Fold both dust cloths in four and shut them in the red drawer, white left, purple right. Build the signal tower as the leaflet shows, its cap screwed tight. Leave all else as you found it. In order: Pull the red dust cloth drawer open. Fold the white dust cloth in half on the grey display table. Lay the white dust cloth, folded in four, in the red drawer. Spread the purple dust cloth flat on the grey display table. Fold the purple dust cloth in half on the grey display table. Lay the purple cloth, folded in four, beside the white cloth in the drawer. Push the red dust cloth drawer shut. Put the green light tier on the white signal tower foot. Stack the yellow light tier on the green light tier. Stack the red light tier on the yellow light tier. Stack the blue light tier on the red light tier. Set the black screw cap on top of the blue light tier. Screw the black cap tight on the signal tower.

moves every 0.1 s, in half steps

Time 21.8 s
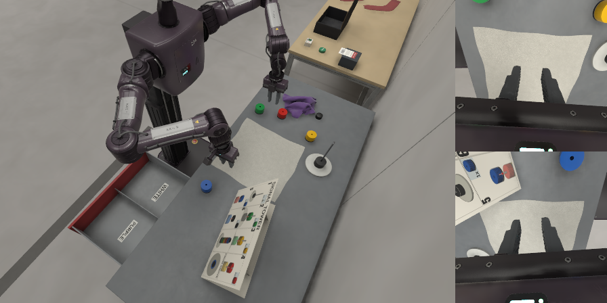C557 R510726382518598500416515553030e425657359 L567726473507598483583485447030e549636554

B521522500
B515515500
B508509500
hold
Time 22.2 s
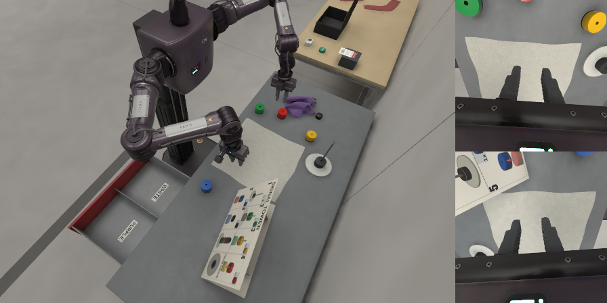C557 R517726384518598500416515553030e435657361 L575726475507598483583485447030e559636557

hold
hold
hold
hold
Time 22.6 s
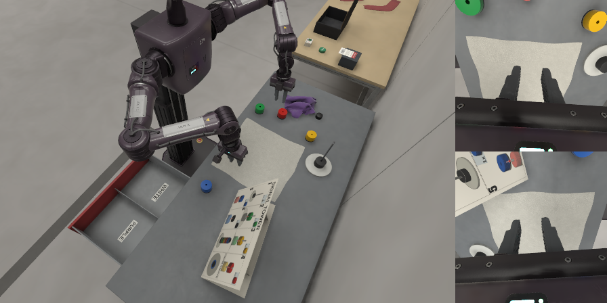C557 R516726384518598501416515553030e435657361 L574726475507598483583485447030e559636557

hold
hold
hold
hold
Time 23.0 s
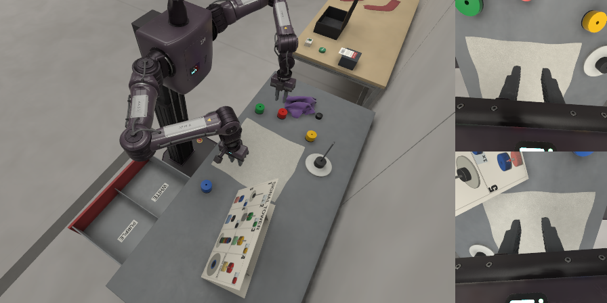C557 R517726384518598501416515553030e435657361 L575726475507598483583485447030e559636557

hold
R504520503500500502500e520496501 L499520496500500502500
R509544505497500506500e532498503 L498544490499500506500
R515568508497500510500e554496506 L499568482499500508500
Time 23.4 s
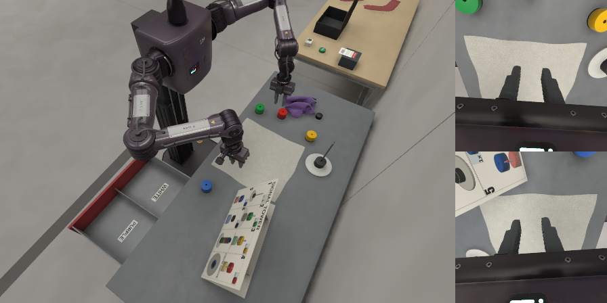C557 R518733385515599500416513553030e438656362 L574733473504598483584487447030e560637555

R519588511496500512500e571494511 L500586476497500510500
R521596509494502513500e575510515 L496596475496500512500
R519594511494502513500e578530522 L496594475496500512500
R518596513494500513500e575542528 L496594475496500512500
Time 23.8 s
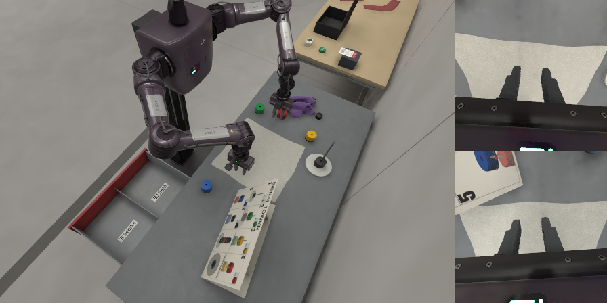C557 R523755387504600495415506553030e453659365 L574754467495598481585494447030e564646545

R519596511494500511500e572546533 L493594477496502512500
R517588511494502511500e565540536 L495586477496500512500
R513576508497502510500 L497576481497500510500
R509552505497500506500 L498554490
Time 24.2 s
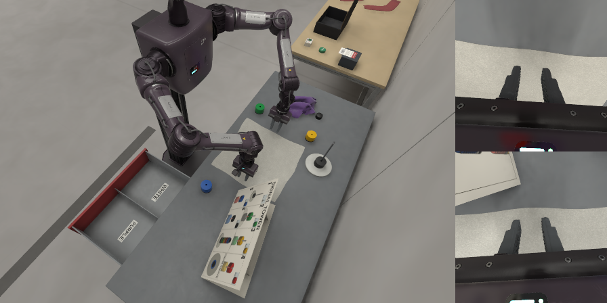C557 R527773388495600492416500554030e468668373 L574773463487597479584500446030e565658535

R501532504 L497534495500500502500
R498524502 L496522497
R498524502500500500500 L496522499
R498522500e506522511 L498522500
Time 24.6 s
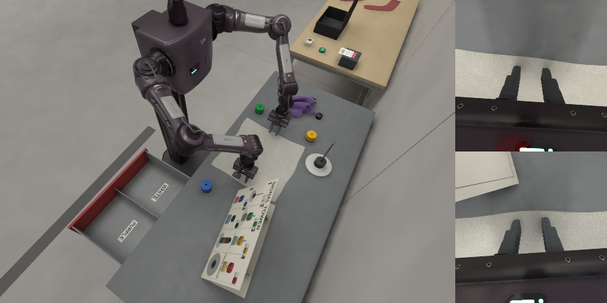C557 R527779389495599492415500553030e470672375 L574779462487597479585500447030e565662532

R500520500 L498520502
R498512502 L500512502
hold
hold
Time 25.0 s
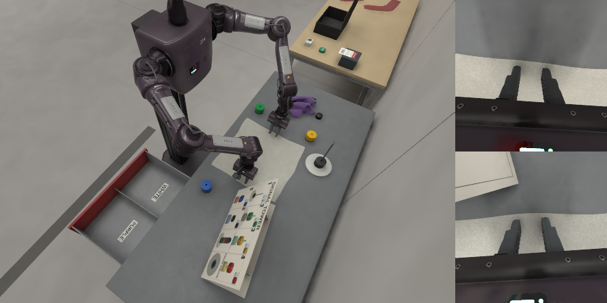C557 R527781389495600492415500553030e470674376 L574781462487597479585500447030e565664531

hold
R498504500500500500495 L498504502500500500495
hold
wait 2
L498504502500500500495
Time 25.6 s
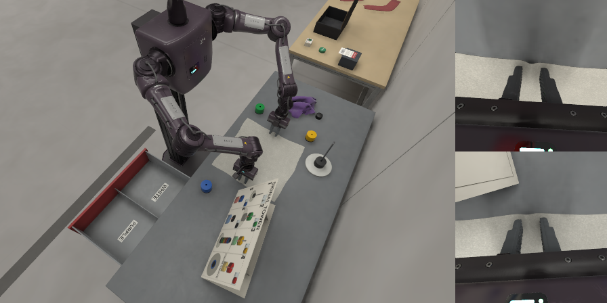C557 R528781389495600492415500553025e470674376 L574781462487597479584500446020e565664531

R496504501500500500495
L497504504500500500495
R498504502500500500495
L499504504502500500495
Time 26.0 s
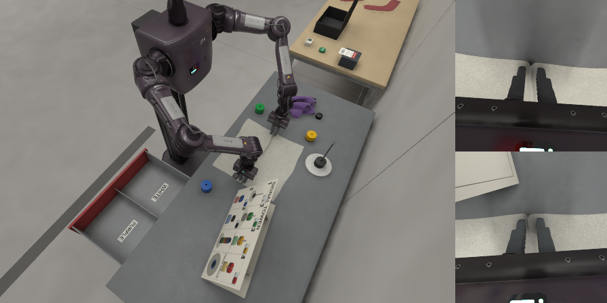C557 R528781389495600492415500553016e470674376 L574781462487597478584500446010e565664531

R496504501500500500495
L497504504500500500497
R496504499500500502497
L497504504502498500497
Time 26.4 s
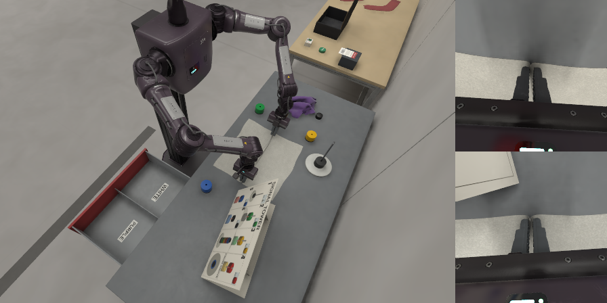C557 R528781389495600492415500553006e470674376 L574781462487597478584500446002e565664531

R496504501500500500497
hold
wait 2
L497504504500500500505
R496504501500500502505
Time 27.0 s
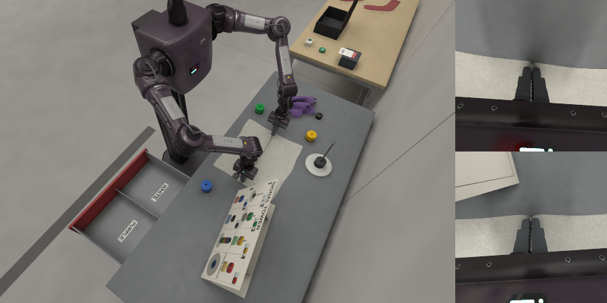C557 R528781389495600492415500553002e470674376 L574781462487597479585500447002e565664531

hold
hold
hold
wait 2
R496480501498500498500 L498480502500500498500
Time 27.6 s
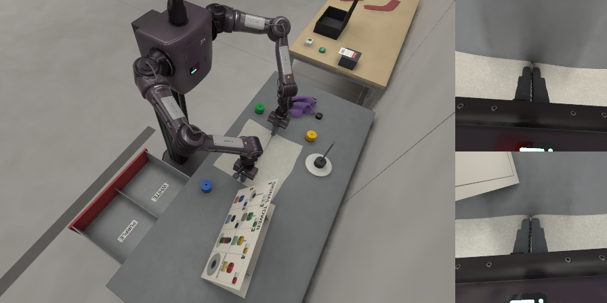C557 R527781389495599491415500553002e471674376 L574780462487597479585500447002e565664531

R496454501497500495500 L498454502499500496500
R500420500495500491500 L498420500495500491500e503452531
R502398500493500491500 L500398498494500489500e502444537
R511390494494500489500e490438484 L509390493494500489500e497446534
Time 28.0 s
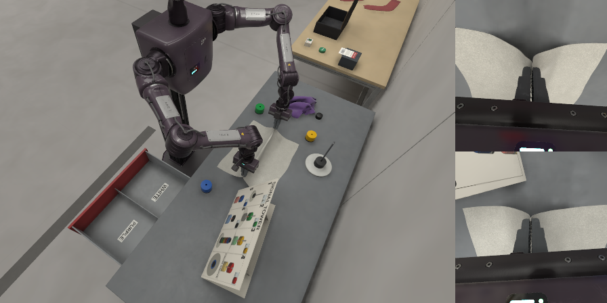C557 R528762389502599487415508553002e465666371 L574762461494597475584492447002e565655539

R522396485492500489500e500432490 L521396485492500489500e496452524
R536402475492502489500e501452496 L536402473492500489500
R549406469492500489500 L547406469494500489500
R554410464492500489500 L554408466492500489500
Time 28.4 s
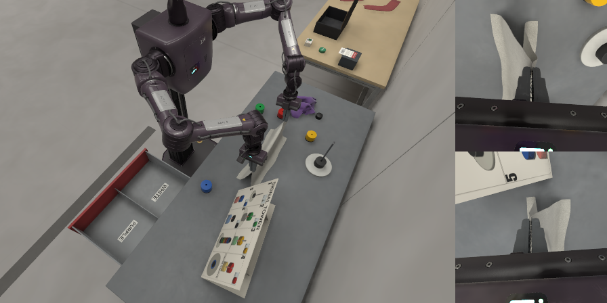C557 R538741383511598481417519552002e464654369 L583740455502595469583481448002e564644543

R554412464492500487500 L554412464492500487500
R563424461492500487500 L563426459492500487500
R567450456492500489500 L567450456494500489500
R554504466495500491500 L552504465495500491500
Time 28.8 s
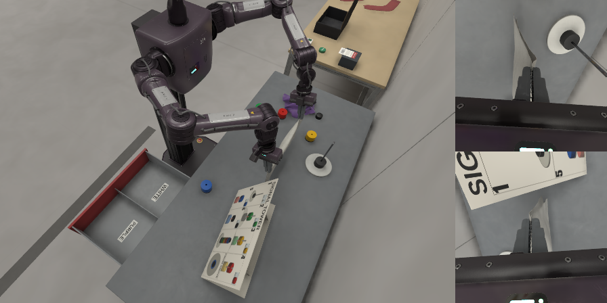C557 R552727374519595476419529551002e468648372 L598727446510593464581471449002e564639539

R527552482497500495500 L527552482497500493500e507526471
R487566506497500495500 L487566508497500495500e504528501
R451558529495500493500e469524481 L453556529495500495500e499522530
R433552540495500493500 L435550543495498493500
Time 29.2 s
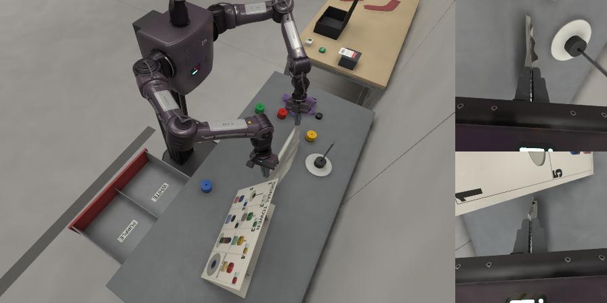C557 R548741376523594473420533550002e467654370 L594741449514591462580467450002e564644540

R433548542497500493500 L433548542497500493500
R437552539499500496500 L437552539497500495500
R442556538499500496500 L442556536497500495500
R442556536497500495500 L442556538497500495500
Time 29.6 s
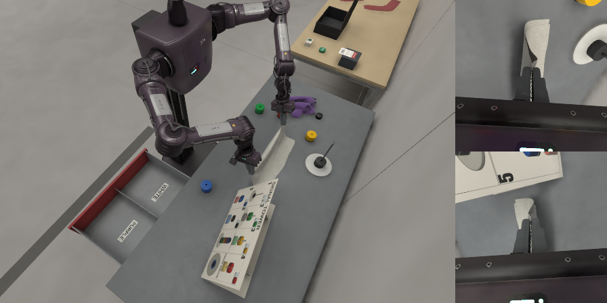C557 R535753385527592472422538549002e459659367 L580753457518590460579462451002e563650549

R440552537497500495500e481524495 L439552539497500495500e490538537
R437550539497500495500e482522497 L437550539497500495500e493542533
R437550539497500495500e484526498 L437550539497500495500e487542532
R442548538497500495500 L442548538497500495500e485544532
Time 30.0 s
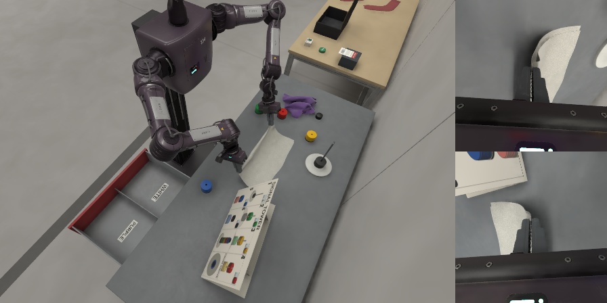C557 R521764393530590469423542548002e454665366 L567764466521588458577459452002e561659557

R446544536497500495500 L446542534497500495500
R451536531499500496500 L453534529497500495500e486530524
R458528526499500496500 L458528526497502495500e484528524
R460524524499498496500 L460526526497500495500e485526522
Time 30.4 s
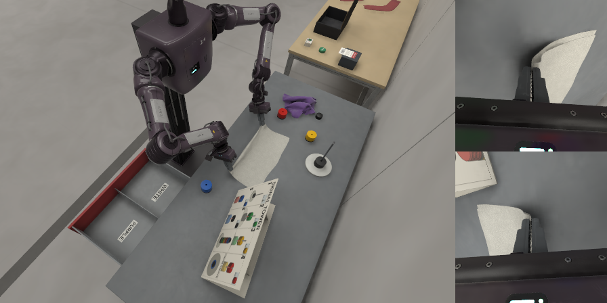C557 R511772399533589468424545548002e451670366 L557772472524587456576455453002e557666564

R460524526497498495500 L460522524497500495500e483528522
R462520523497500495500 L464520523497500495500e483526522
R469516519499500496528 L469516519499500496528
R482510511 L480510513
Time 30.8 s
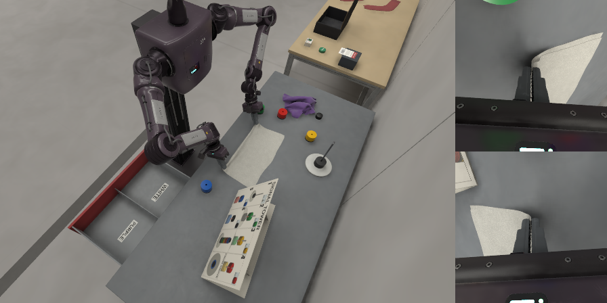C557 R504777404535587466426548546002e449673366 L549776477526585455574452453002e554671568

hold
hold
hold
R498498500
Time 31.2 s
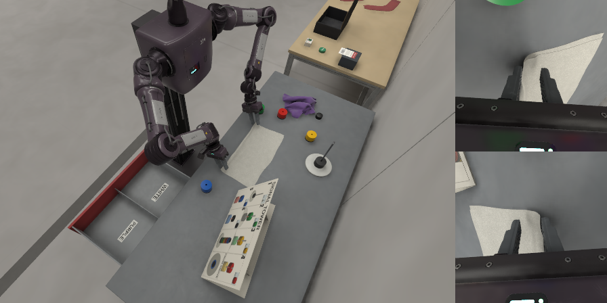C557 R504777404535587466426548546030e449673366 L549776477526585455574452453030e553671568

hold
hold
R498496500 L498496502
R492482499500500502500 L497482508500500502500
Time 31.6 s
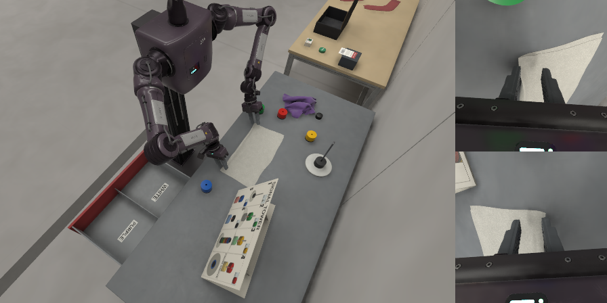C557 R503776404535587466425548546030e449673366 L549776477526585455574452453030e553671569

R486464496503500505540 L496462512501500504540
R487440490507500507540 L502440512507500507540
R495422483510500512540e474460484 L513424510513498510540
R510420473516498515540e478446486 L528420500518498513540
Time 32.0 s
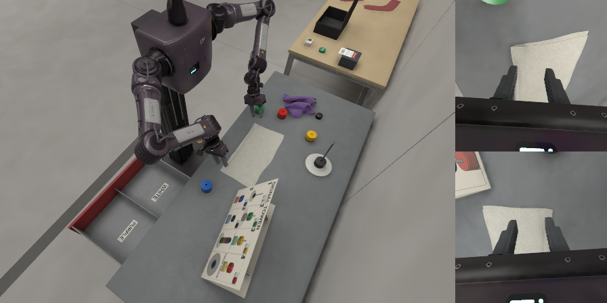C557 R502762401529592473422539549047e443667363 L551761479521589460577460451047e551664574

R525422467520498515540 L540422490524498514540
R532422464522498515536 L547422485526496514536
R534422463522498515500 L549422483526494512500
R531424466520498515500e500478498 L545424485526494512500e533456428
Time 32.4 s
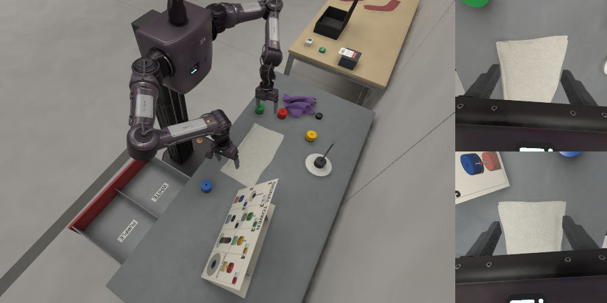C557 R510745393518598489418522552090e438657362 L562745476512597478582478447090e558657564

R529428470518498515500 L539426486524496512500e527456429
R521444479515498510500e518456503 L530440488519498509500e519464442
R516460486511498506500e518450503 L519460493513498506500e511470457
R507478493e514476502 L510480498e504482472
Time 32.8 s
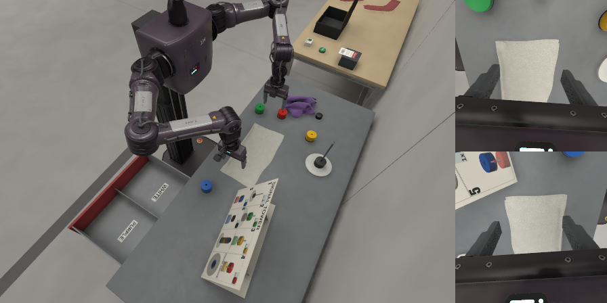C557 R515734388512599499416510553090e440649362 L568734474506599490584490447090e562648553

R500494500e508494501 Le502494488
L498498502500500500500
hold
R499500504500498500470 L498500498500502500470
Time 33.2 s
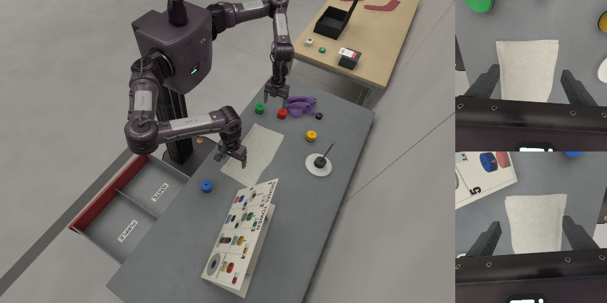C557 R514734388511599499416510553090e440648362 L568733474506599490584490447090e562647552

R501508518498486502500 L496510483500514500500
R505518533494472501500 L493518465502526500500
R509524546492460501500 L493524450502536502500
R510528554492454501500 L492528444502544502500
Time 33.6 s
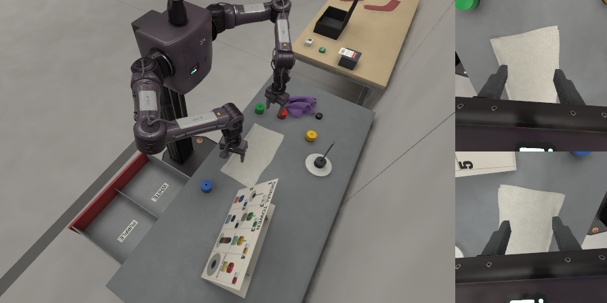C557 R516738396511599497405511530060e446649363 L567738465502600491570492429061e564648544

R512530556492452501500 L490530444504546501500
R510530556490452500500 L489528442502546500500
R509528558490452500500 L489528442502546502500
R511528558492452501500 L491528442502546500500e496502422
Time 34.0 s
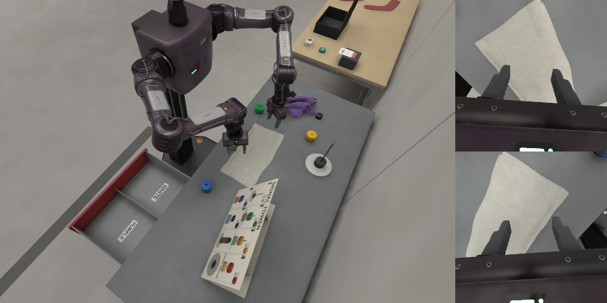C557 R519745409512599494401511493060e458651366 L565745452498600493541495409060e565651528

R511528558492452501500 L491530442502546500500
R509530558492452501500e559508527 L491528442502544500500
R512530556492452501500e556508531 L491528442502544502500
R512530556492452501500 L493528442502546502500
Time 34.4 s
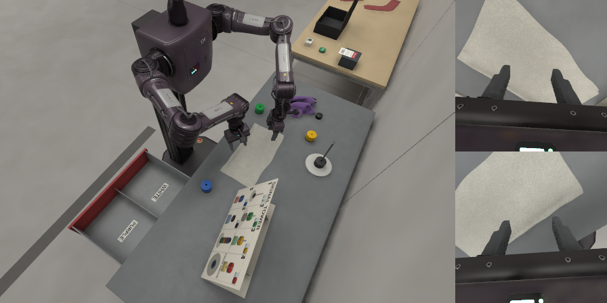C557 R522752421513599492411508456060e470653373 L564752438495600497507497400060e563652511

R511530558492454501500 L490532444502546500500
R514534557490454500500 L488536446502546500500
R514546553490452500500 L486546447502546500500
R516558551492454501500 L486556449502544500500
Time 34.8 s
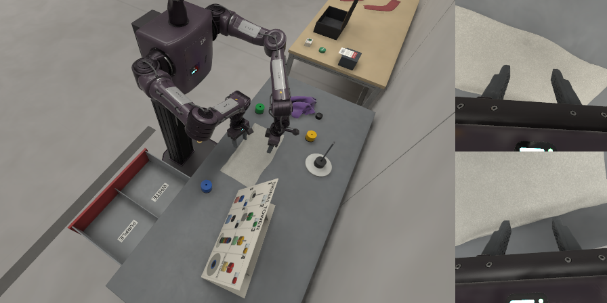C557 R525762434515598490433503426060e482657382 L562762426493600501471499404060e555657493

R518566543494460501500e542528545 L480566459502538500500
R517568533494466499500 L481568469502530500500
R511552520496478499500 L486552484500520500500
R504534511498490500500 L491532495498510500500
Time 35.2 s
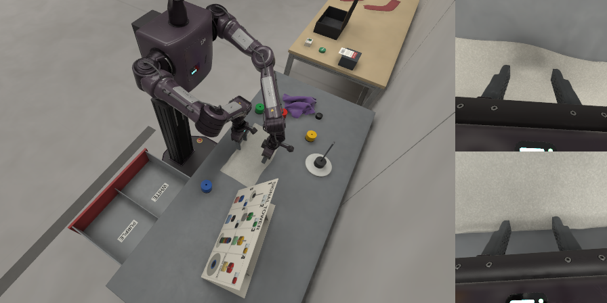C557 R528775439517598490450500413060e489664391 L559775419493600504452500412060e543667479

R501524506 L496526501
R499522504 L496524501500502500500
R498524502 L498522502
R500522500 L497520504
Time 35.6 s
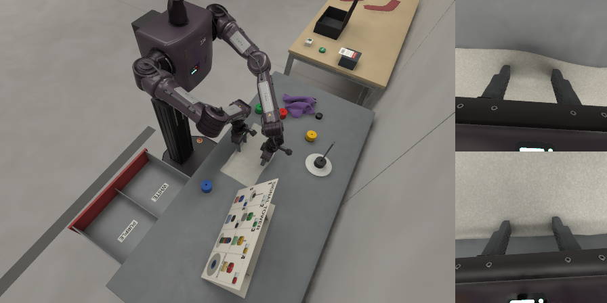C557 R528781440517598490451500413060e490668393 L558781419493600504451500413060e539671477

R500512502500498500500 L497510504
hold
hold
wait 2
R496504499500500500495 L497502504500500500495
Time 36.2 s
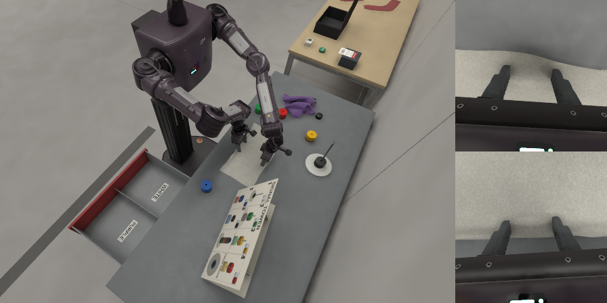C557 R529781440518598490452500413060e490668393 L558781419493600504451500413060e538673477

hold
hold
hold
L497502506500500500495
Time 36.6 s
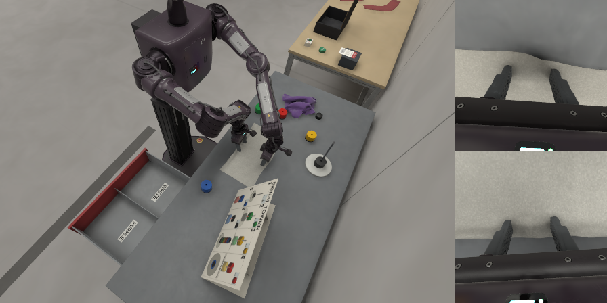C557 R529781440518598490452500413056e490668393 L558781419493600504451500413055e538673476

R498504502500500502495
L497502506500498500495
R498504502500502500495
L497502506500500500495
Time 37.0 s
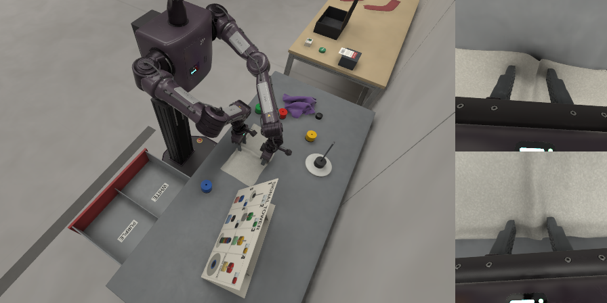C557 R529781440518598490451500413046e490668393 L558781419493600504451500413045e539672477

R496504499500500500495
L497502504500500500495
R498504500500500502495
L497502506500500500495
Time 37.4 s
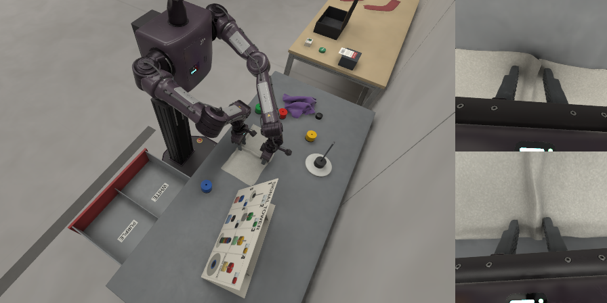C557 R529781440517598490451500413036e490668393 L558781419494600503451500413036e539672477

R498504502500500500495
L497502504500500500495
R496504499500500500495
L497502506502500500495
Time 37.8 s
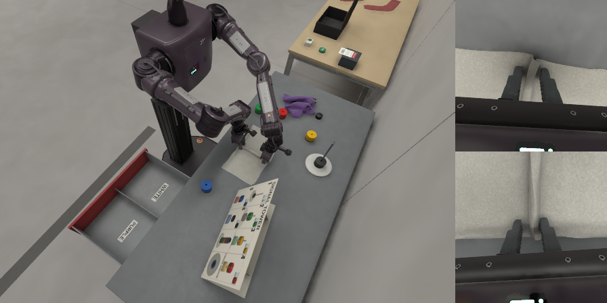C557 R529781440518598490452500412026e490668393 L558781419494600503451500413026e539672477

R498504500500502500495
L497502504500500500495
R498504502500500502495
L499502506500498502495
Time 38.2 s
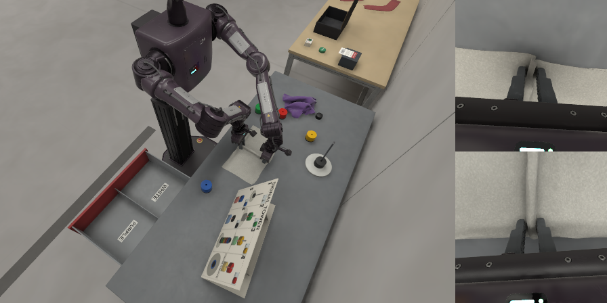C557 R529781440517598490451500413017e490668393 L558781419494600504451500413016e538672477

R498504502500500500495
L499502506500500500497
R496504499500500500497
L497502506500500500497
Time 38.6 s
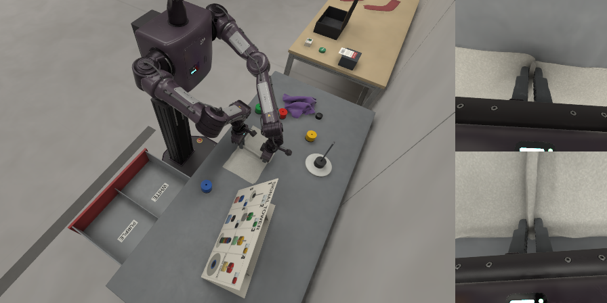C557 R529781440518598490451500413011e490668393 L558781419493600503451500413007e539672477

R498504500500500500497
hold
hold
hold
R498504502500502502497
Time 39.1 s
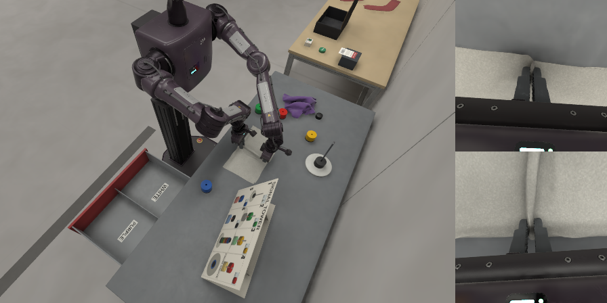C557 R529781440518598490451500413008e490668393 L558781419493600503451499413003e539672477

R498504502500502502505
R498506502500500500505
hold
hold
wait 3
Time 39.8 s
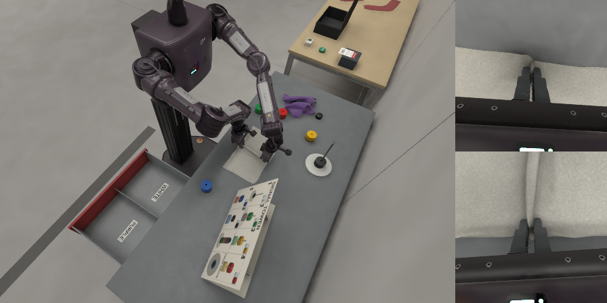C557 R529781440518598490451500413008e490668393 L558781419493600503451499413003e539672477

R498484502 L497484506
R498460500 L497458504
R498434500500498500505 L499428504500498500500
R496410499498496500500 L497408508500496500500
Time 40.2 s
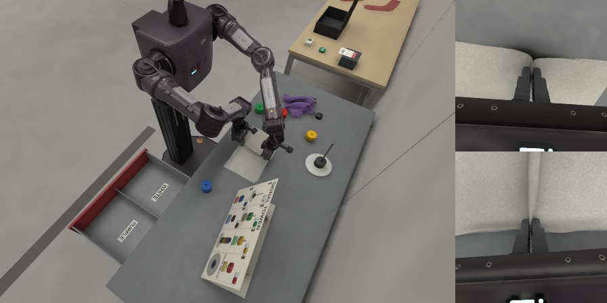C557 R529773440518598491452500412004e489664391 L558773419493600503451499413003e544666480

R488400498498488502500e491432480 L496400514498488500500e541446537
R484400496498478502500 L497400522498478500500
R481402491496468501500 L497402532498468500500
R478406486494462501505 L496406538496460501500
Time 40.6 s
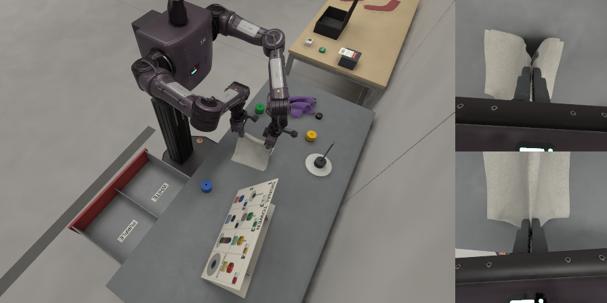C557 R526750438519598492467498406003e485648385 L558750423494600500466498406003e554653491

R478412483493456503500 L494412540496456501500e533452564
R478418483493454503500 L491418543496454499500e523448558
R480430483494454501500 L487430545496452499500e519456560
R482442483494454501500 L485440544496452499500e514460557
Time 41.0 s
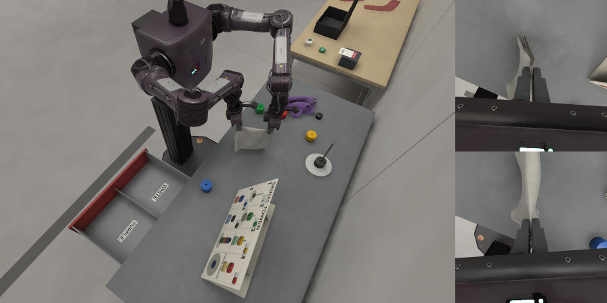C557 R521732434521598494501493400003e476635379 L556732432495600494501494400003e560642507

R489452482495454503500 L483452544496452501500e512472556
R491462482495454503500 L481462544496454501500e508476552
R492472485494452501500 L477472543496454499500e504476543
R496478485494454501500 L476478541496454499500e504486541
